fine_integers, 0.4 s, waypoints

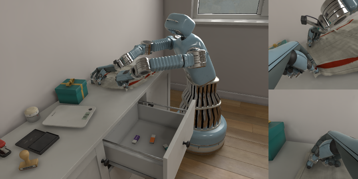R 827 202 238, 38 48 -79, 81 -59 3, 15, tips 18 65 127, 17 123 127, 7 69 82, -9 63 71, -21 60 63. L 652 348 261, -13 -20 -97, -79 62 -2, 0, tips 18 -81 126, 18 -97 128, 7 -71 80, -9 -65 58, -22 -62 51. Camera 698 1405 806, -8 -88 -48, -99 13 -7
82674,20226,23765,-24402,-12543,-8553,1466,1777,6518,12668,1710,12321,12696,706,6948,8176,-905,6292,7143,-2067,6042,6274,65222,34770,26076,12751,-26366,1870,0,1839,-8101,12583,1821,-9666,12751,679,-7088,8025,-947,-6466,5765,-2186,-6243,5115

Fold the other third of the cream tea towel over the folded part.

82329,20665,22892,-24383,-12501,-8340,578,1617,7418,12659,1575,12366,12736,722,6853,8176,-914,6298,7146,-2024,6046,6283,65527,34588,25937,12745,-26359,1868,0,1711,-9267,12094,2073,-8023,12162,664,-6967,7672,-968,-6505,5759,-2125,-6240,5093
